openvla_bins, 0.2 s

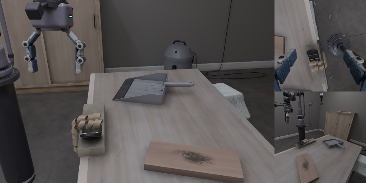R -185 -48 571, -2 96 28, -100 -4 6, 95. Camera 1218, 0 -90 -43

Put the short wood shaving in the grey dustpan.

131 132 152 132 153 137 210
